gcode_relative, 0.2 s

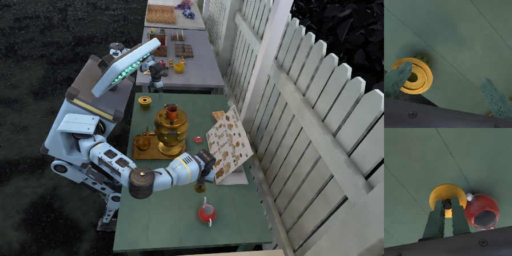R 603 -290 128, 0 0 -100, 97 -26 0, 12. L 303 453 151, 0 0 -100, 57 -82 0, 110. Base. Camera 458 -998 1155, 7 74 -67, 100 -1 9

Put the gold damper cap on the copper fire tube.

T1 G91 G1 X0.0 Y0.0 Z0.0 A0.0 B0.0 C0.0 S0.0
M100 (base) 3.1 -12.5 3.5
